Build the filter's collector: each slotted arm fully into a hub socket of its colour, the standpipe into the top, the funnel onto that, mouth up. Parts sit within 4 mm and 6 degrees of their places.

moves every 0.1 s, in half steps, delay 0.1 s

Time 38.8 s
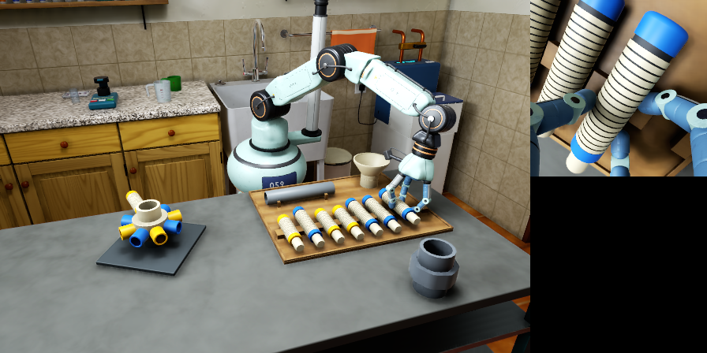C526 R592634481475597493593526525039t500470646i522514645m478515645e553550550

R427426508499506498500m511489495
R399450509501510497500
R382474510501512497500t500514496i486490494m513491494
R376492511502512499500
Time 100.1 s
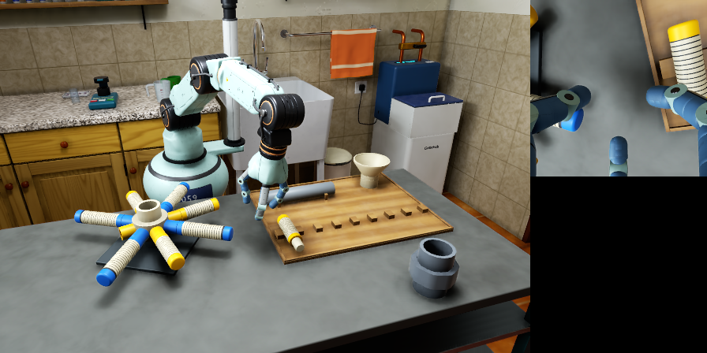C526 R503621454478597506594522474056t500464647i531518647m469518646e467551521

R581538530500416496500
R565536524498432496500
R541526515499458498500
R518514507501480497500
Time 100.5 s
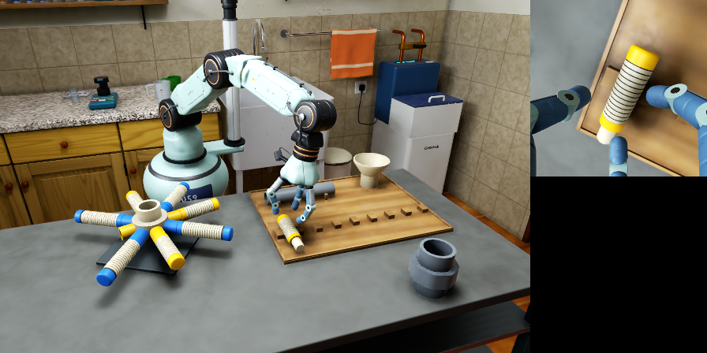C526 R517628459480598495595521521056t500464647i531518647m469518646e473551527

R507506501501492497500
hold
hold
hold
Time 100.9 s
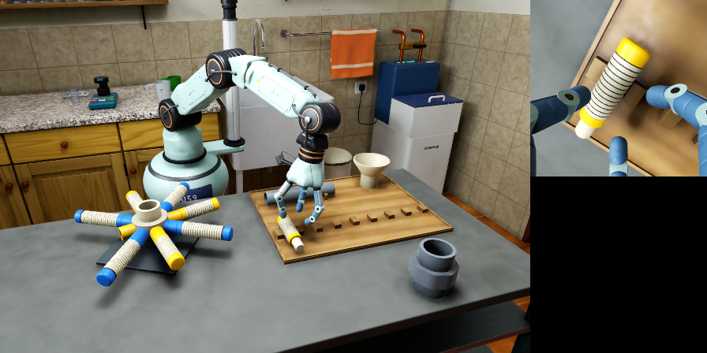C526 R519629460481598494594520527056t500464647i531518647m469518646e474551527

R496512502498502501500
R494524501
R494532501500502500500
R493534499
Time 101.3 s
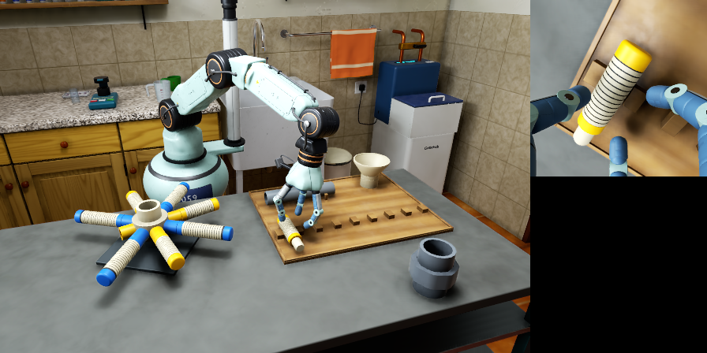C526 R518634460481598494594520526056t500464647i531518647m469518646e474551527

R493532499
R493528499
R496520500
R497510499
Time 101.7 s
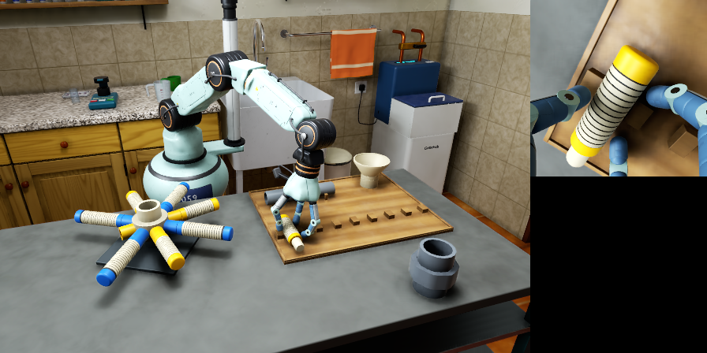C526 R516640460481598494595520525056t500464647i531518647m469518646e474552526

R500504500
hold
hold
hold
R499500498499500503500t500513500i489494500m510494501
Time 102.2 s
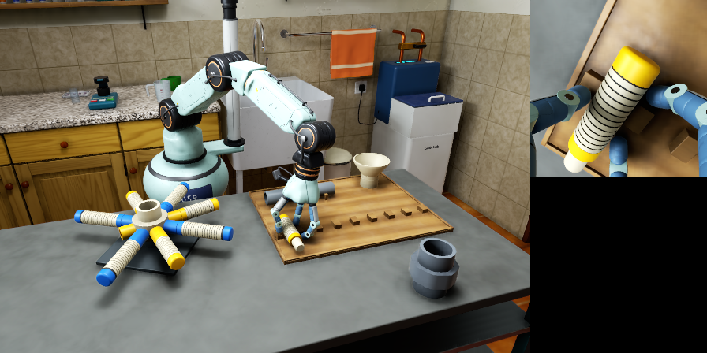C526 R516641460480598494595520525056t500464647i531518647m469518646e474553526

R497502499498500505500
R500502500499500507500t500512500i490494500m510494500
Rt500504498i496497498m504498498
R500506500500500504500t500509496i490493495m510494495
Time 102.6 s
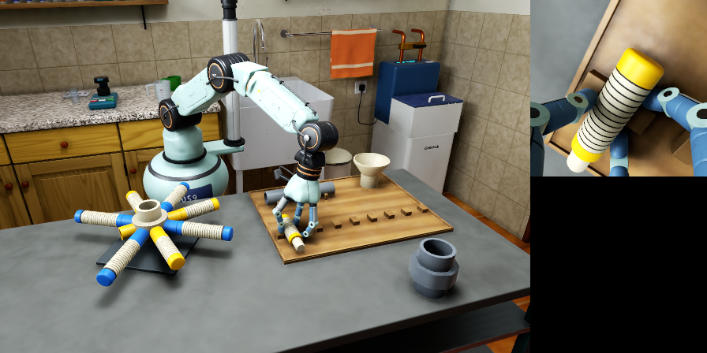C526 R516640460477597493594524525045t500470648i526516648m473516648e475554526

R498504501498500505500t500514494i484490492m516490492
R500496500t500515494i484489492m516490492
R499484498500502500500t500516494i483488492m516489493
R495464498500506500500m514489494
